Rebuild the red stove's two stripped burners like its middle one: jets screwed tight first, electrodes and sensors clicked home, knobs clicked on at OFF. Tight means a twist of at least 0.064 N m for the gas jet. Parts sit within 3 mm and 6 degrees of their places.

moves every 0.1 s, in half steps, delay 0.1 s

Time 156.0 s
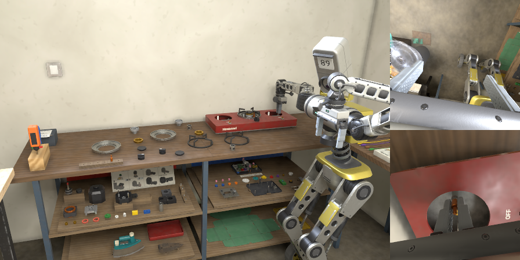C521 R659681818500600500532500405010e680623749 L624614524500600500475500597110e693577511

R500500500
hold
R500502500498502499500
R500510500
R500518500500500500500
R500522500
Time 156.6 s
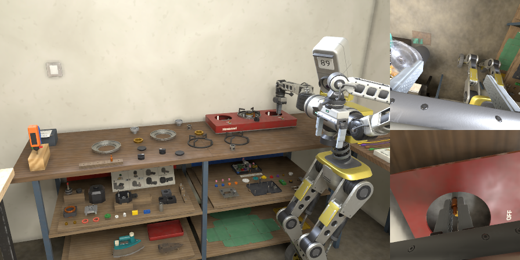C521 R659682818500600500531500405010e679623749 L624614524500600500475500597110e693577511

R500520500
R501522498
hold
hold
hold
R501508498
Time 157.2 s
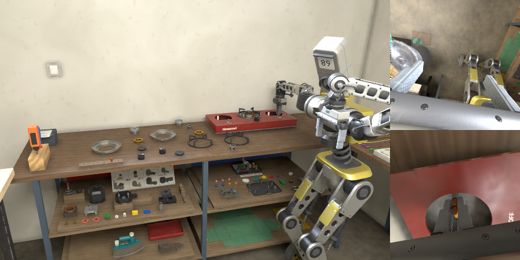C521 R659683818500600501532501405010e679624749 L624615524500600500475500597110e693577511

R501498498
R501496498
hold
hold
R501494498499500502512
hold
